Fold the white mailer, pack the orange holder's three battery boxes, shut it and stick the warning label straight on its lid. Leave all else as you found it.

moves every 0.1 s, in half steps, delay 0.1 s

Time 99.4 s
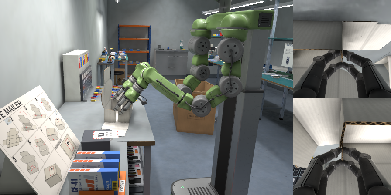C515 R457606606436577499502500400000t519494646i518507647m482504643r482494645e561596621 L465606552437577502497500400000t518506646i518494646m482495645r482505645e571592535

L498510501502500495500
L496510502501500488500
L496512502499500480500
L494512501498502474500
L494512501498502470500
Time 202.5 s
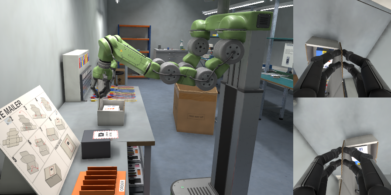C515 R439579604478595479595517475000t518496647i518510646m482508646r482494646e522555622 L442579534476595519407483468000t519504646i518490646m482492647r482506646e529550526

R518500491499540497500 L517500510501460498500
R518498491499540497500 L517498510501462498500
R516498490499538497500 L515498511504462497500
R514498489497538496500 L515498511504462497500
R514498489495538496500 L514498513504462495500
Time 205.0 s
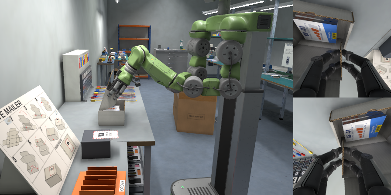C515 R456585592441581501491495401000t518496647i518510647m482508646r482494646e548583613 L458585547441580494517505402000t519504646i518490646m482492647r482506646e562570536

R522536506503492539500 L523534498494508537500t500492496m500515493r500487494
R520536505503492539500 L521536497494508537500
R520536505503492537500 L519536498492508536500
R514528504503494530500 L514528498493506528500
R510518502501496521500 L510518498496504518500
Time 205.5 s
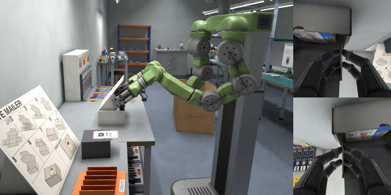C515 R461592594418557498500496400000t518496647i518510647m482508646r482494646e572599621 L464592546417556495509504400000t519504646i518490646m482492647r482506646e585585532

R506510501501498512500 L506510501498502510500
L504504500500500504500
hold
L502500501
R502498501t500507497i500490496m500489496r500508497
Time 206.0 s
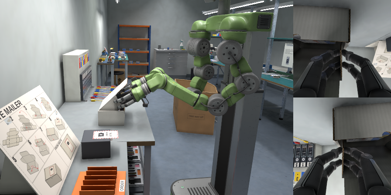C515 R463595594413549497502498400000t518496647i518510647m482508646r482494646e578601624 L465595546412548495507502400000t519504646i518490646m482492647r482506646e590588530

R506494501t500503499i500496499m500496499r500503499
R515486501t500499500i500501500m500501500r500499500
R528474502t500499500i500501500r500499500
R537464502502498501500t500498499i500502499m500502499r500498499
R544462501509494500500t500498499i500503499m500502499r500498499
R546466502521488499500t500493499i500506500m500506500r500494500
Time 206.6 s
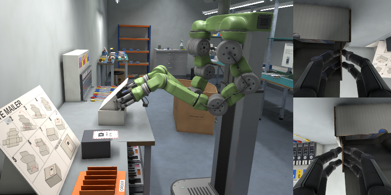C515 R467590594413548497502498400002t518493647i518511647m482510646r482492646e581601625 L465594546412548495507503400000t519504646i518490646m482492647r482506646e590588530

R545470504534478498500t500488500i500511501m500511501r500489501
R545472504545472499500t500485500i500513500m500514501r500485501
R541472502547470498500i500509500m500510500r500490500
R533470496547470498500i500503500m500505500r500494500 Lt500492497m500516492r500489495
R522466486549468499500m500501500
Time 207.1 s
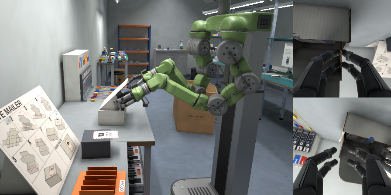C515 R479582595414551495522528407030t518478647i518524647m482523647r482478646e586598628 L465595546412548495507502400000t519504646i518490646m482492647r482505646e590588530

R513462477549468499500
R507458472549468499500
R503456470547468498500 L501500498
R503456470547468498500
R503456470547470498500
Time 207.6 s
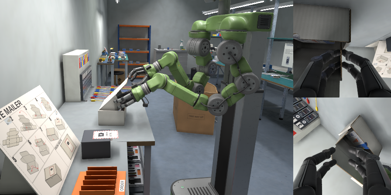C515 R482572589416554494546564438032t518476647i518524647m482524647r482477646e580592625 L465595546412548495507502400000t519504647i518490646m482492647r482506646e590588530

R502462472545472499500
R500468471540474499500
R493478472536476499500
R485490471531478499500
R477502469530480501500
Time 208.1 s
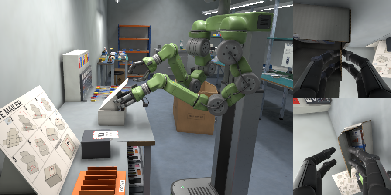C515 R481563581419558496558580483032t518476647i518524647m482524647r482476646e572582617 L465595546413548495507502400000t519504647i518490646m482491647r482505646e590588530

R473510469527482499500
R467522480518488500500
R466530493
R472528498
R483518499
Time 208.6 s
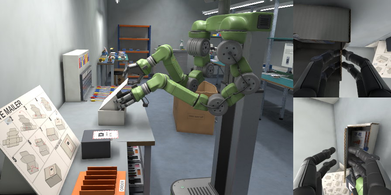C515 R474568576420559497559580503032t518476647i518524647m482524647r482476646e568582615 L465595546413548495507502400000t519504647i518490646m482491647r482505646e590588530

R494508499
hold
hold
Rt500503500i500497500m500497500r500502500
Rt500505500i500494500m500495500r500505500
Rm500495500 Lm500517491
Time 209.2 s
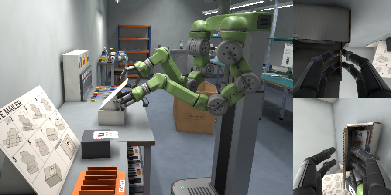C515 R471570576419559497559581502031t518477646i518523647m482524647r482477646e567583615 L465595546413548495507502400000t519504647i518490646m482491647r482505646e590588530

Rt500505500i500494500m500495500r500505500
Rt500505500i500494500m500495500r500505500
Rt500505500i500494500m500495500
Rt500505500i500499500m500495500r500505500
Rt500505500m500495500r500505500
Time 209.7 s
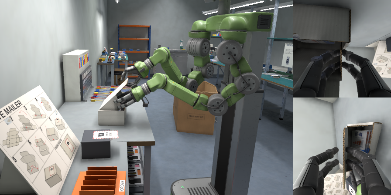C515 R471570576419559497559581502015t518485646i518516647m482516647r482484646e568583615 L465595546413548495507502400000t519504647i518490646m482491646r482505646e590588530

Rt500505500m500494500r500505500
Rt500505500m500499499r500505500
Rt500505500m500500499r500505500
Rt500505500r500505500
Rr500505500
